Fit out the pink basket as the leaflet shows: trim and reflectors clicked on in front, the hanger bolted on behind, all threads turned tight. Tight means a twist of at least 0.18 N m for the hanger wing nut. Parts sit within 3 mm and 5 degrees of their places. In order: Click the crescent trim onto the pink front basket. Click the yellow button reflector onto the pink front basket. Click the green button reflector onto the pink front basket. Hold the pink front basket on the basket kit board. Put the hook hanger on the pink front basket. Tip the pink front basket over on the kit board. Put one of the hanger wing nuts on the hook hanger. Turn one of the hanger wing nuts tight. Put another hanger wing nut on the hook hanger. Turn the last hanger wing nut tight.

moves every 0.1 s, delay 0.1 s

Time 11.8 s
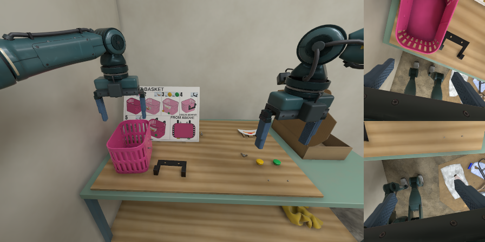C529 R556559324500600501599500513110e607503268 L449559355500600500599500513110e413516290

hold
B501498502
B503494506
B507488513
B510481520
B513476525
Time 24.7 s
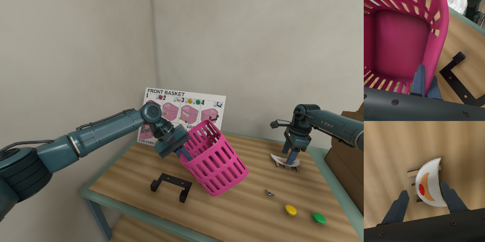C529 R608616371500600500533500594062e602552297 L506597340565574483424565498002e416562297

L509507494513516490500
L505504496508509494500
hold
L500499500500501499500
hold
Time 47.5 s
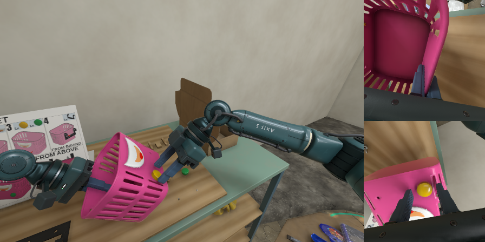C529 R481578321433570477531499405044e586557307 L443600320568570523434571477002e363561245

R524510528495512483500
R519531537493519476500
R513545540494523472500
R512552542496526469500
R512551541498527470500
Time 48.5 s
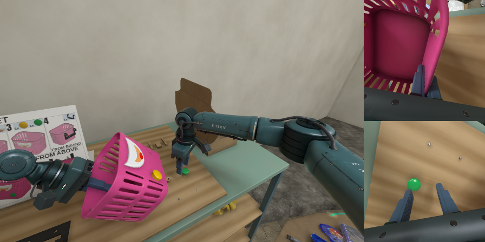C529 R495615356497600498450497413044e560552316 L443600320568570523434571477002e364561245

R501506504502503497500
hold
R500500500
hold
R503502503
R506504505
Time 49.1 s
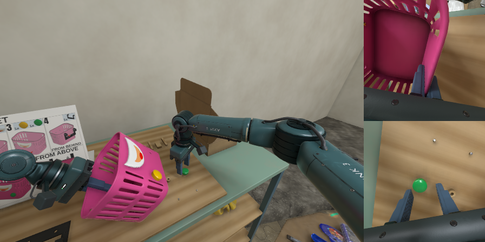C529 R496617358500600500448500415044e558552316 L443600320568570523434571477002e363561245

R506508504
R503510501
R500511500
R499510500
R499506500
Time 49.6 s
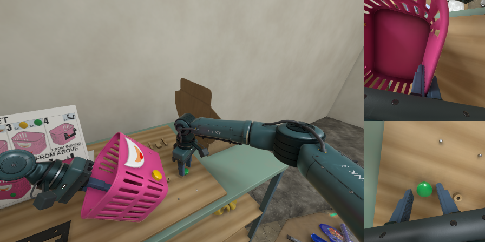C529 R497621359500600500448500415044e558555316 L443600320568570523434571477002e363561245

hold
hold
R500500500500500500460
R500500500500500500460
R500500500500500500460
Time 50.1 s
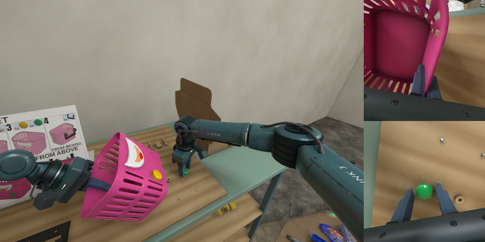C529 R497622359500600500448500415032e558555316 L443600320568570523434571477002e363561245

hold
hold
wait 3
R500488499e501490501
R499474499499498502500
R493462495498491508500
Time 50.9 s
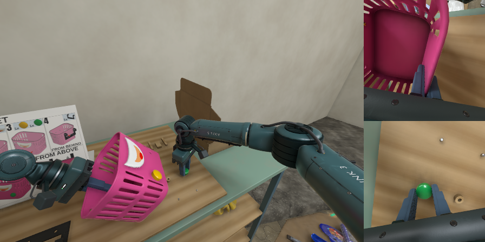C529 R497617359499600500449499414028e559551316 L443599320568570523434571477002e363561245

R485456490496482516500
R478451486496474524500
R474447484498469530500
R472445482501468534500
R473446482504470534500
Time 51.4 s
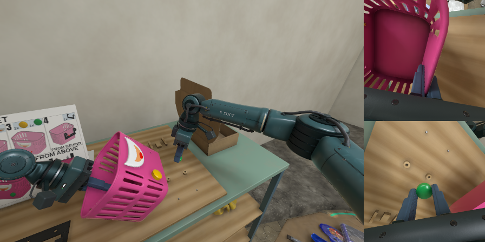C529 R486591352459590487496484401028e569550315 L443599320568570523434571477002e363561245

R471453482507473533500
R471465483507478529500
R474487487505487518500
R480506492
R489510496
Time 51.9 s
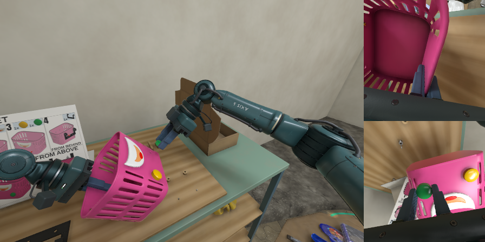C529 R473578344432570477531500405028e570556314 L443599320568570523434571477002e363561245

hold
L501499500
hold
R500501500
R497502498
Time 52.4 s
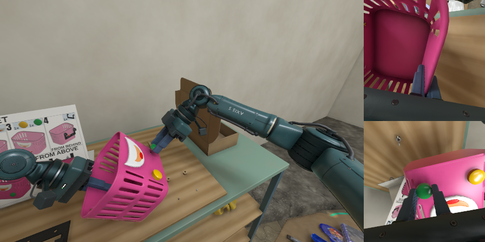C529 R472579344433570478531499405028e569557314 L443599320568570523434571477002e363561245

R495504497
R495505497
R496505498
R496504499
R497503499
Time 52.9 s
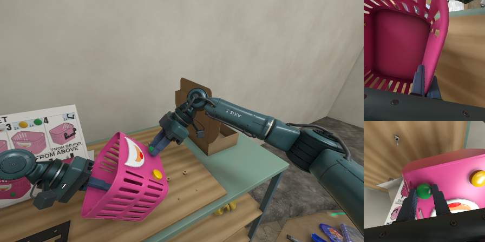C529 R469581343433570478531499405028e568558314 L443599320568570523434571477002e363561245

R498502499
hold
hold
R497503499 L504495502503502497500
R495505498 L508491503505503495500
R493507497 L512487504507504493500
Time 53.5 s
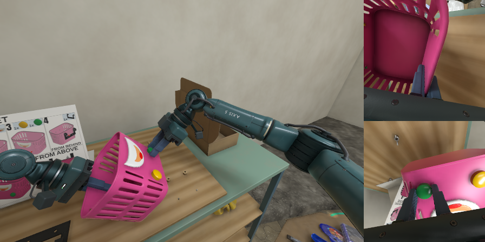C529 R469582343432570478530500405028e568558314 L443599320568570523434572478002e364561245

R492509496 L515484504509505492500
R491510494499499500500 L514484505509505492500
L512486504507504492500
R494508494 L508491503504502494500
R496506494 L504496502502500497500e500497500
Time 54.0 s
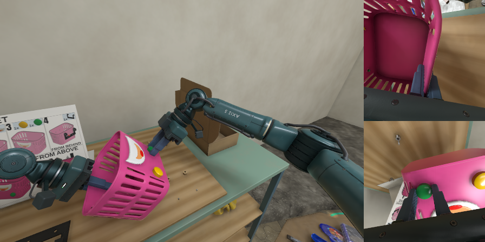C529 R469582344432570478530499405028e567558314 L444598320568569523434572480003e364561245

R498504496 L500500501500499499500
R500501497 L497502499499498500500
L497503499
L498502500500500500500
hold
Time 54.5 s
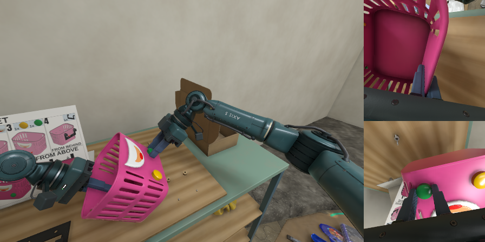C529 R469583343432570479530500405028e568559314 L443600319568570523434571477002e363561245

hold
R501499500499499500516 L499500500501500500500
L500499500
R500500500
hold
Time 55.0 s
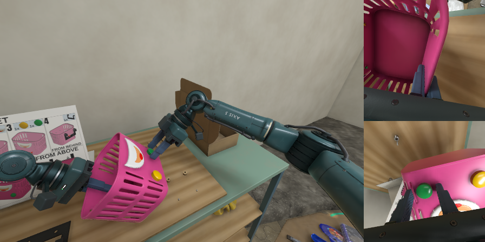C529 R469583343432570478531499405044e568559314 L443600320567570523433571477002e363561245

hold
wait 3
R508490502501498499500 L500499500500500500500
R514481503504495498500 L498498499499500502500
R508480497513486496500 L495497497497499507500
R495485489522475493500 L491495495495498513500
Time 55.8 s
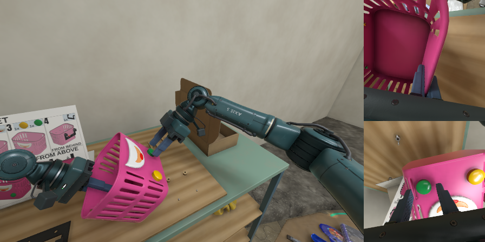C529 R472577343437574477540506408044e568555314 L442599319563574522430567475002e363560246

R488487485527466492500 L487493493493497518500
R490487485528461492484 L485492492492496522500
R495490487526458493500 L486491492491496524500
R497493488524456494500 L486489492490496525500
R493499488523455492500 L488489493490496523500
